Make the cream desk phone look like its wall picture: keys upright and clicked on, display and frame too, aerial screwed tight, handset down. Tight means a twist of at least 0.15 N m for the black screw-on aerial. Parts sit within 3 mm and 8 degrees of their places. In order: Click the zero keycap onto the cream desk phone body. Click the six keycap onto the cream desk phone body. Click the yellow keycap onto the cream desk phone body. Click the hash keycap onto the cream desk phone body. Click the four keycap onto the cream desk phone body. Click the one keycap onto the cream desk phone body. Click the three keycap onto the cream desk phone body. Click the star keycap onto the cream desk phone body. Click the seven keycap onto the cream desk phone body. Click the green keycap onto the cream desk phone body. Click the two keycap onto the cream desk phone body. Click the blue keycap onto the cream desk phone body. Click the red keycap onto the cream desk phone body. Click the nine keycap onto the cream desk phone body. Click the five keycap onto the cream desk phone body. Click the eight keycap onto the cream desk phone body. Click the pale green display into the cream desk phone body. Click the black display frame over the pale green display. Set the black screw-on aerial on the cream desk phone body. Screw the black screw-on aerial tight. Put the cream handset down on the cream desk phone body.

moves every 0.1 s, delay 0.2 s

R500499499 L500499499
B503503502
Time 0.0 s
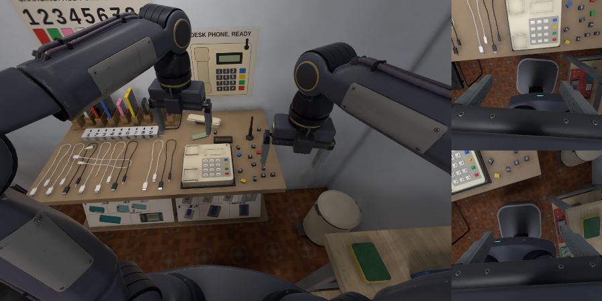C549 R537598323500600500599500487110e576537256 L473591345500600500599500488110e434537278

B510511508
B519522515
B528532522
B534539527
B538544531
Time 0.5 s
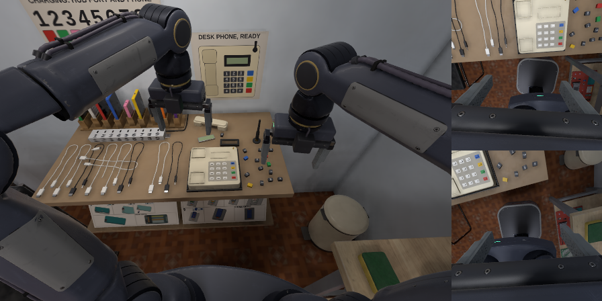C549 R537598324500600500599500487110e577537254 L473591346500600500599500488110e435537277

B540547533
B538545531
B534540527
B528532523
B521523517
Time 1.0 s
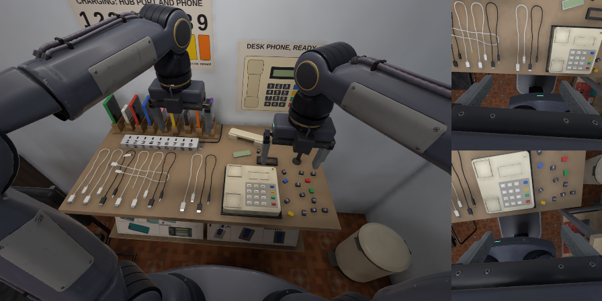C549 R537598323500600499599500487110e578537252 L473591345500600500599500488110e437537276

B511512509
hold
hold
hold
hold
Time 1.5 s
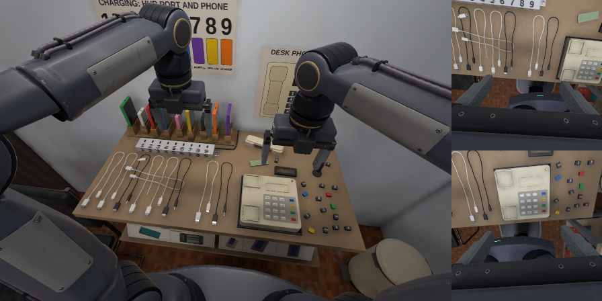C549 R537598323500600500599500487110e576537255 L474591345500600500599500488110e434537277

hold
R500500499
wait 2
R501500500500500500491
R509500506500501500500
R519501514500502500474
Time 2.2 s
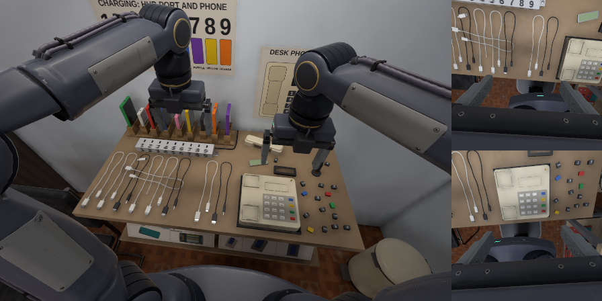C549 R537598324500600500599500487110e576537256 L473591345500600500599500488110e434537278

R531503522500504500500
R540503529500505500465
R545504534500506500500
R547505535501507500475
R547507535501507500500
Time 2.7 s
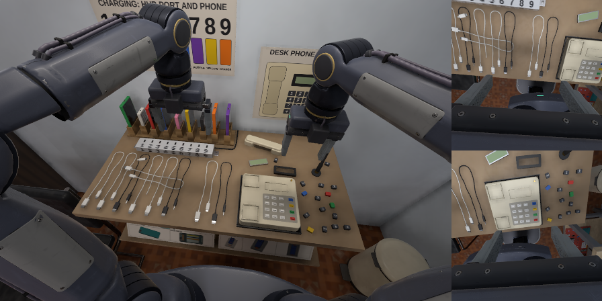C549 R549599333500600499598500482071e576538260 L473591345500600500599500488110e434537278

R545509534501507499477
R544517533500507499500
R543524532500507500500
R539532529501507500500
R537538527501507499500
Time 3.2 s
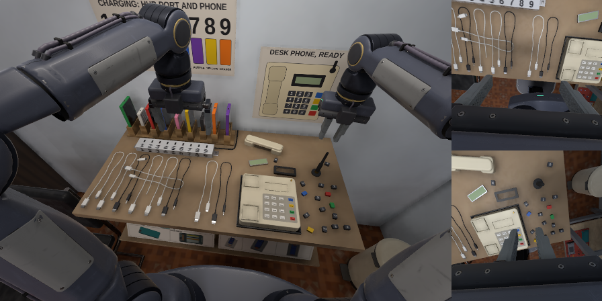C549 R574605352500600499595500470028e578542274 L473591345500600500599500488110e434537278

R534541525501507499500
R532544524501507500500
R528547522501507500500
R523550518501507500500
R515551512501507499500
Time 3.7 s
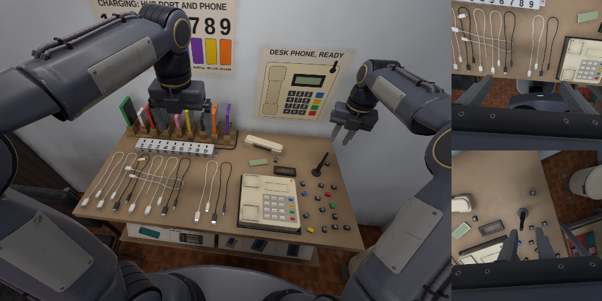C549 R594625366500600499591500458028e582552290 L473591345500600500599500488110e434537277

R510551508501507499500
R504542504
R501530501500502500500
R499516499
hold
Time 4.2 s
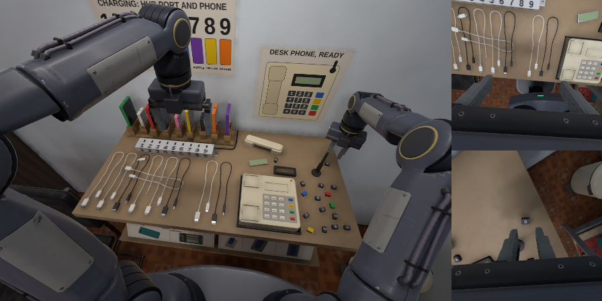C549 R602651373500600500585500448028e586564301 L473591345500600500599500488110e433537277

hold
hold
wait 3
R499498499
hold
hold
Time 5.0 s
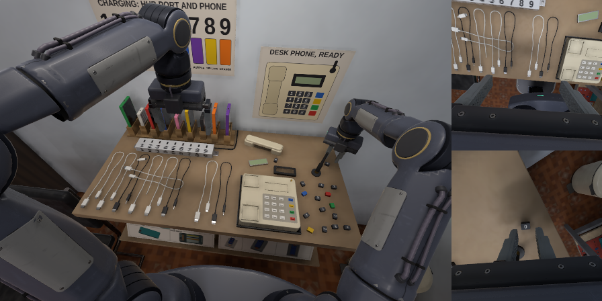C549 R602656373500600500585500447028e586566302 L473591345500600500599500488110e434537277

hold
R499510499
R498520500501499500500
R499519500
R499511499
R500505499
